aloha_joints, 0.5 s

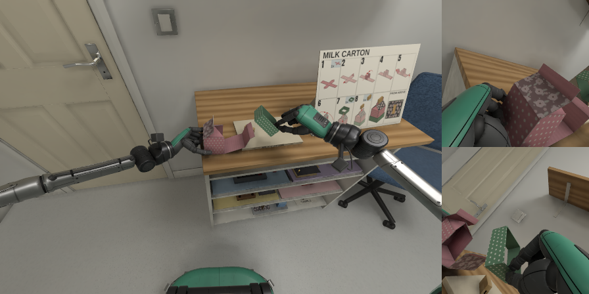R joints 8 56 -8 110 127 -28 -74, 528 -200 115, 53 53 -66, 41 51 75, 0, tips 16 41 124, 19 52 126, 6 45 62, -10 43 56, -22 42 51. L joints 65 51 -89 97 61 8 72, 538 26 30, 2 -92 -40, -99 5 -16, 45, tips 15 -7 124, 15 -91 126, 7 -43 70, -10 -41 62, -21 -40 56. Torso joints 240. Base. Head -2 41. Camera 140 -3 450, 67 -2 -74, -3 -100 0
[1.130, 0.896, -1.551, 1.701, 1.057, 0.137, 1.265, 0.47, 0.015, -0.007, 0.124, 0.015, -0.091, 0.126, 0.007, -0.043, 0.070, -0.010, -0.041, 0.062, -0.021, -0.040, 0.056, 0.132, 0.980, -0.132, 1.923, 2.212, -0.489, -1.286, 0.00, 0.016, 0.041, 0.124, 0.019, 0.052, 0.126, 0.006, 0.045, 0.062, -0.010, 0.043, 0.056, -0.022, 0.042, 0.051, 0.240, 0.000, 0.000, 0.000, -0.030, 0.709]

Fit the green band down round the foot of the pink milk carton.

[1.129, 0.896, -1.550, 1.701, 1.058, 0.137, 1.265, 0.45, 0.016, -0.008, 0.124, 0.015, -0.090, 0.126, 0.007, -0.043, 0.071, -0.010, -0.041, 0.062, -0.021, -0.040, 0.056, 0.123, 1.035, -0.182, 1.973, 2.169, -0.380, -1.190, 0.00, 0.020, 0.055, 0.119, 0.019, 0.037, 0.120, 0.006, 0.044, 0.063, -0.010, 0.044, 0.055, -0.022, 0.042, 0.051, 0.240, 0.000, 0.000, 0.000, -0.033, 0.709]
